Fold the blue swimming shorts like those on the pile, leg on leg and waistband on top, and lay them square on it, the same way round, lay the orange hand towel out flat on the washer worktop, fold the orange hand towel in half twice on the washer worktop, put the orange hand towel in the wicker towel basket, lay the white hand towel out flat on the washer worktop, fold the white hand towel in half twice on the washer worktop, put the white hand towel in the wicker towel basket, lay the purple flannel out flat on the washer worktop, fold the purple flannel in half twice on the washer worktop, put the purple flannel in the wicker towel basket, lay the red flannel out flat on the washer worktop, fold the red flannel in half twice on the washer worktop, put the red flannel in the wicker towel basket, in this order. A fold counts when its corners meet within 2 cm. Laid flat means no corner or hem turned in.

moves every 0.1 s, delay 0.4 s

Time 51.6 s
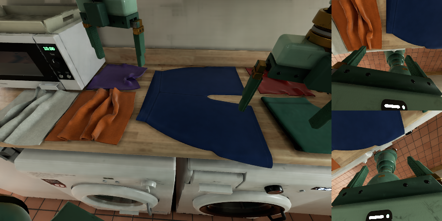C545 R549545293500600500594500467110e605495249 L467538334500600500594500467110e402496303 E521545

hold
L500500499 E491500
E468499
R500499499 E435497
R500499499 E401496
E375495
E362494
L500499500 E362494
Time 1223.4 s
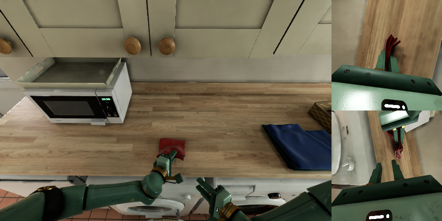C546 R531652297447538576500411545028e608581271 L507653327547533582500593462010e419604264 E500546

L500508492508500500500
L500507493507500500500
L500505495506500500500
L500504496505500500500
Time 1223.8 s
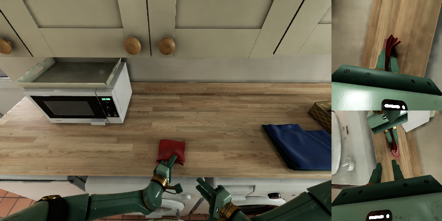C546 R531652297447538576500411545028e608581271 L507657324547523585500597474010e422607260 E500546

hold
hold
hold
hold
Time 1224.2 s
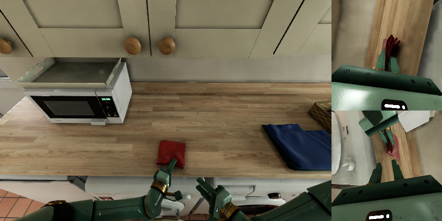C546 R531652297447538576500411545028e608581271 L508659321547515587500598483010e426608258 E500546

L500497500500500500510
L500495500500500500519
L499494500
L498496499500500500503
L497496496
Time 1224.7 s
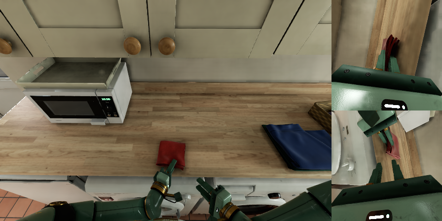C546 R531652297447538576500411545028e608581271 L507660321547515587500599483010e425608257 E500546

L496498492
L496499491
L496499491
L496499492
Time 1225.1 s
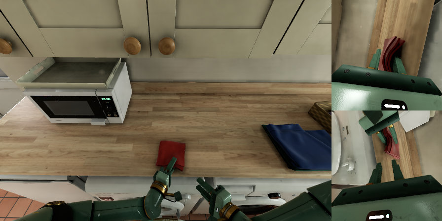C546 R531652296447538576500411545028e608581271 L507657321547516587500598483032e423608257 E500546

L496499492499500499500
L495499492
L495499492499500500500
L496499493
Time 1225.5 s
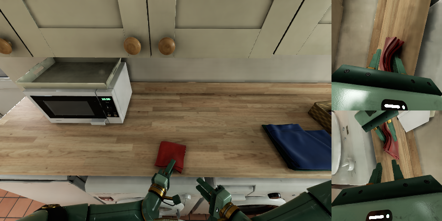C546 R531652297447538576500411545028e608581272 L505657318547516587500598483032e421608255 E500546

L496499493498500500500
L495499493497500500500
L495498493497500500500
L496497493497500500500
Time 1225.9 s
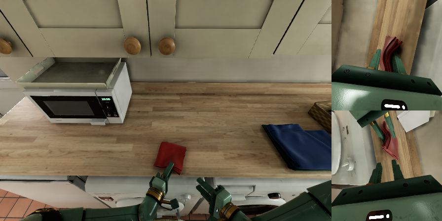C546 R531652297447538576500411545028e608581272 L503657314547517587500598481032e418608253 E500546

L495496493497500500500
L495496494497500500500
L495496494497500500500
L496496494496500500500
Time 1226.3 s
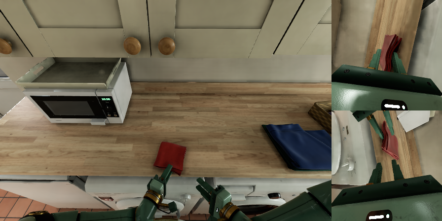C546 R531652297447538576500411545028e608581271 L501656311547520586500597477032e414608251 E500546

L495496494496500500500
L495496495496500500500
L495496495496500500503e492496502
L495496495496500500500
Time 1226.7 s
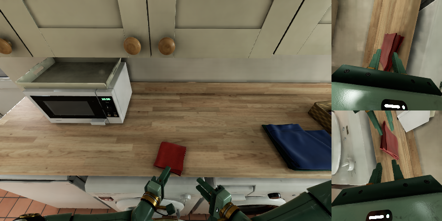C546 R531652297447538576500411545028e608581271 L499655308547525585500596472032e411607250 E500546

L495495495496500500500
L495495495496500500500
L495495495496500500500
L495495496496500500500
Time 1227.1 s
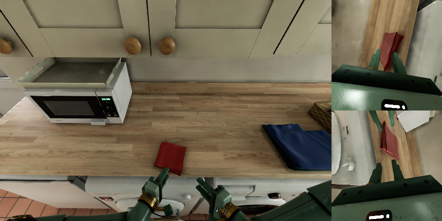C546 R531652297447538576500411545028e608581272 L498653306547529583500594467035e408606250 E500546

L495495496496500500500
L496495497496500499500
L496496497497500500500
L497497498498500500500
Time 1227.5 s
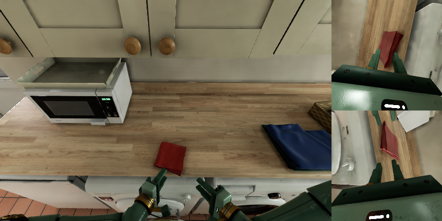C546 R531652297447538576500411545028e608581272 L495651303547535581500592460035e403604249 E500546

L498497499
hold
hold
L500500499
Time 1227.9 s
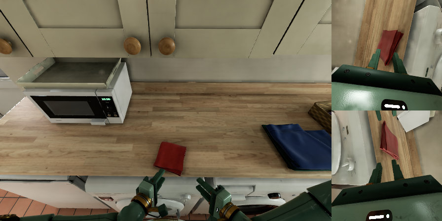C546 R531652297447538576500411545028e608581272 L493649302547539579500590455035e400602249 E500546

hold
hold
hold
R498496505498502499497e503499498 L500501499
R495493510496504497493e504498497 L501501498501500500500
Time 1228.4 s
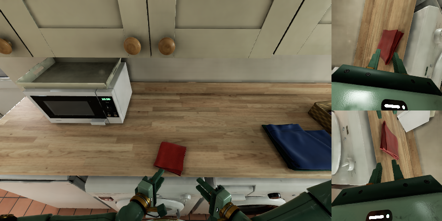C546 R531652297447538576500411545028e608581271 L493649302547539579501589455035e400602249 E500546

R493490515494506496500 L501502497
R491488518494507496496 L501503497502500500500
R489489519494508496500 L502504497502500500500
R489493519493508495497 L503504497502500500500
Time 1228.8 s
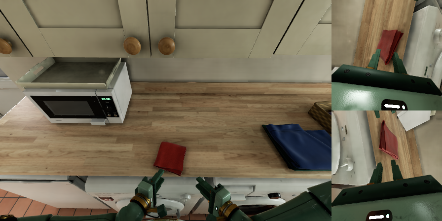C546 R530650299450541576500412547021e609580271 L493649301547539579500590456035e400602249 E500546

R488496519492508495500 L502504497503500500500
R487499519492507495497 L502504497503500500503
R487500519492507494500 L502504497502500500500
R486501519492507494500e478501519 L503504497502500500500
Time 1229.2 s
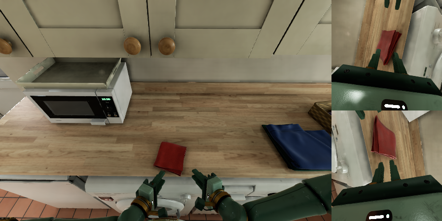C546 R526646307461551576499417556014e606580274 L494651300547537580500591458035e402604248 E500546

R485501518492506494500 L503504498502500500500
R484501518491506494496 L503504498502500500500
R484501517491507494500 L503505497503500500500
R484501516491507494500 L503505497503500500500
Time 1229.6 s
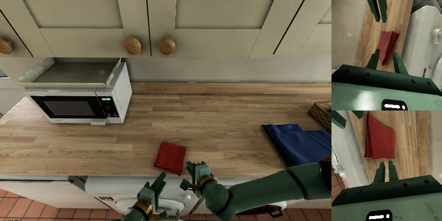C546 R520647315473563573499424565011e598581281 L495653299547534582500592462038e404605246 E500546

R484503515492506495500 L503505497503500500500
R483505515492505495495 L503506498503500500500
R483509514492504495500 L503508498503500500500
R484513512492503495500e470499511 L503508498503500500500
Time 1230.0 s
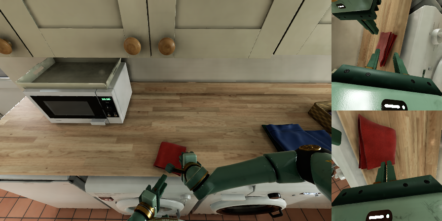C546 R513648322486574566499433574005e587582288 L496655298547530583500594465038e406606245 E500546

R489515507493502496500 L503508498503500500500
R495514503495502498500 L502506498503500500500
R499511501497501499500 L502504499502500500500
R500509500498500500500 L502503499502500500500
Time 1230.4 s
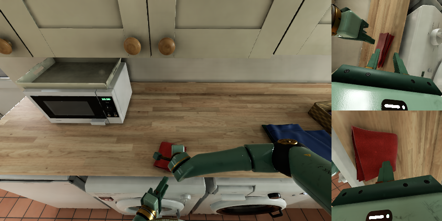C546 R506652328496582557499443582000e575583292 L498658297547527584500595470038e410608244 E500546

R500506499 L501502500
hold
hold
hold
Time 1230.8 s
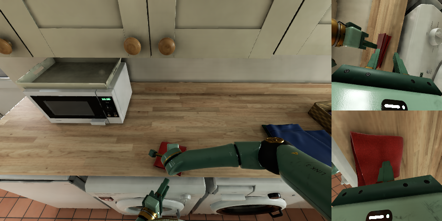C546 R504657329499585553499447585000e570583293 L499660297547523585500596473038e412609244 E500546

hold
R500501500
R500503500
R500503500
R500503500
hold
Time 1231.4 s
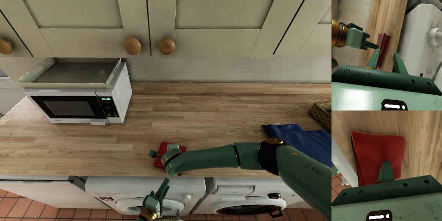C546 R504658329499585553499447585000e570584292 L499661297547523585500596474038e412609244 E500546

R500502499
hold
R500501500
hold
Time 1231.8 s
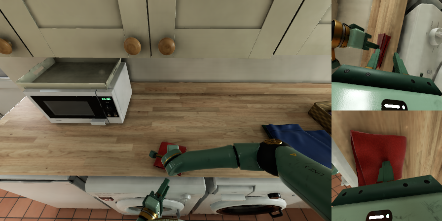C546 R504659329499585553499447585000e570584292 L499661297547523585500596474038e412609244 E500546

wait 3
R500500499
R500501497
R500501495499500499500
R500501492
R500501492
R500501493
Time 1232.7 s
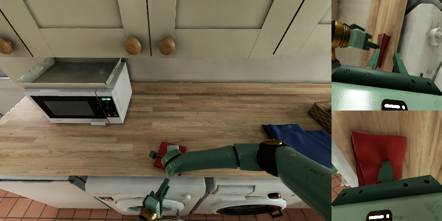C546 R504659329499585553499447585000e570585292 L499661297547523585500596474038e412609244 E500546

R500501494499501500500
R500501495
hold
R500501498
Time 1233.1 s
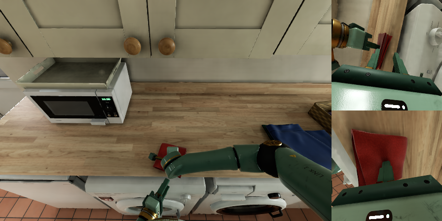C546 R504659327499585552499448585000e570585291 L499661297547523585500596474038e412609244 E500546

hold
hold
R500494499501500500510
R500486499502499500509
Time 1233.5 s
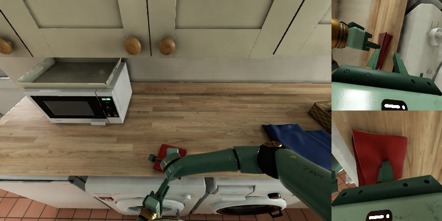C546 R504659325500585552499448585000e570586291 L499661297547523585500596474038e412609244 E500546

R501483499505499501500
R503484497507498502504
R506486493509497503500
R510488489511496504510
R512491486512496505500
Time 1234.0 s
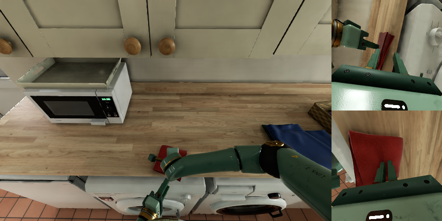C546 R504655325499583555499445583008e572585291 L499661297547523585500596474038e412609244 E500546

R513493484512496505505
R512496483511496504500
R512499482510496504505e516503489
R512502480510495504500
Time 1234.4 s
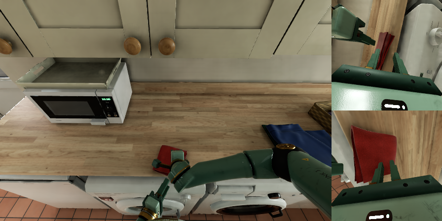C546 R508649321491574567498433574018e580586288 L499661297547523585500596474038e412609244 E500546

R512504479510495503506
R511505479510495503500
R509506479510495504505
R507507482510495503500
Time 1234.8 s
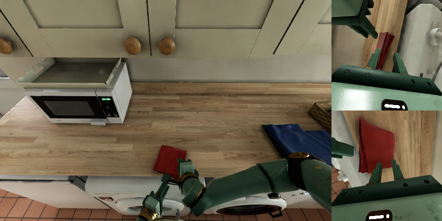C546 R513649313482562576499422563028e588587282 L499660297547523585500596474038e412609244 E500546

R505509485511496502504
R504512486511497502500
R503515487511497502503e492513489
R501516489510497501500
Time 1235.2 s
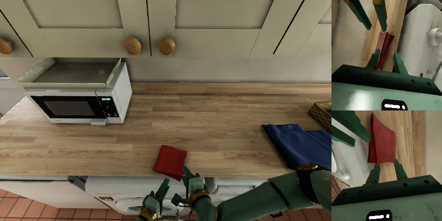C546 R517651305473550583499414551039e593590276 L499660297547523585500596474038e412609244 E500546

R500515492509497501500
R500512494506498501500
R500509496504499501500
R500505498502500500500
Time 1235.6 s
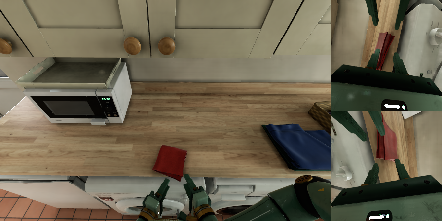C546 R519657300468535588499407536046e590596271 L499660297547523585500596474038e412609244 E500546

R499501499501500500503
R500500500500500500500
R500500500
hold
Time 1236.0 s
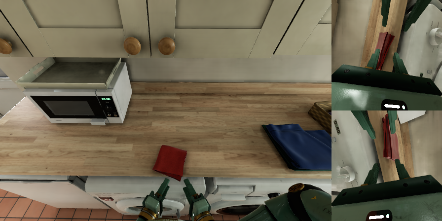C546 R519661298466528590500405530046e587599268 L499660297547523585500596474038e412609244 E500546

hold
L502500501500499500500
L503501503
L505502504501498501500
L505502505501498501500
L506501505501498501500
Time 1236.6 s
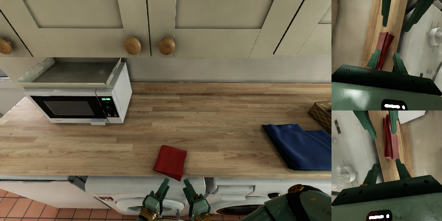C546 R519662298466528590500404530049e587599268 L499660297547523585500596474038e413609244 E500546

L505501506501497501500
L505501507
L505500508501498501500
L505500509501497501500
